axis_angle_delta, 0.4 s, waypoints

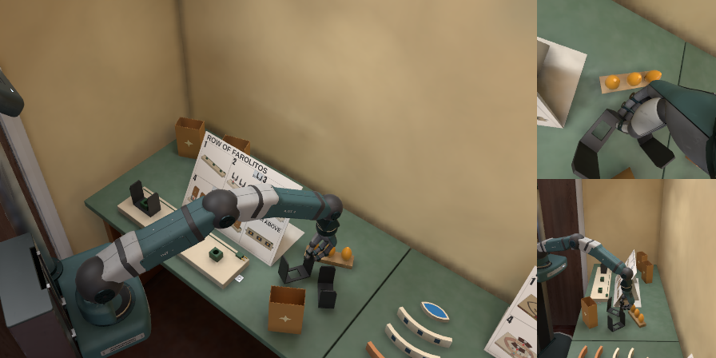R 677 -29 94, -60 5 -80, 80 -7 -60, 7, tips 15 37 124, 23 58 125, 6 58 125. Base. Camera 42 -846 1451, 35 61 -70, 88 -48 2

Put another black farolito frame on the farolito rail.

position: -5.2 3.3 3.2; rotation: -0.01 0.05 -1.00 8.4; gripper: 0.1; thumb: 0.0 0.3 -0.1; index: 0.0 -0.2 0.0; middle: 0.0 -0.2 0.0
base: 0.0 0.0 0.0
